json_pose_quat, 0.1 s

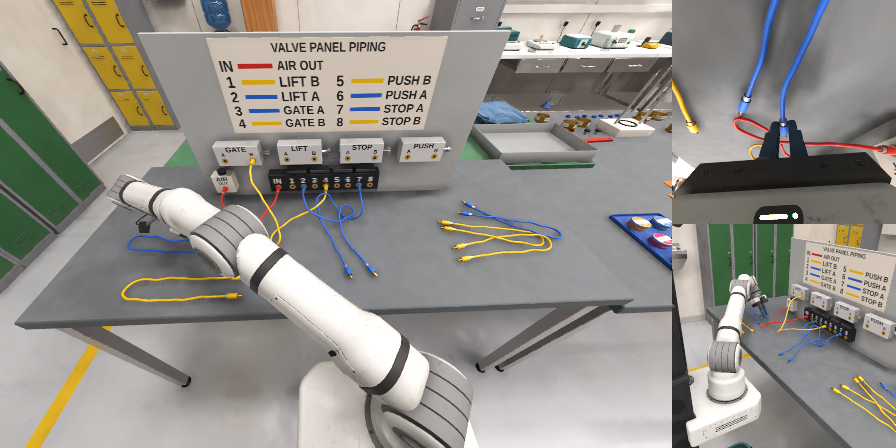R 530 493 47, 20 -50 -85, 93 37 0, 12. Base. Head -3 46. Camera 5 146 597, 70 -4 -72, -6 -100 0
{"arm": {"position": [0.530, 0.493, 0.047], "rotation": [0.229, 0.539, 0.795, -0.157], "gripper": 0.012}, "base": [0.000, 0.000, 0.000], "head": [-0.060, 0.800]}

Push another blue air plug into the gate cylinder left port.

{"arm": {"position": [0.530, 0.491, 0.066], "rotation": [0.244, 0.439, 0.856, -0.124], "gripper": 0.000}}
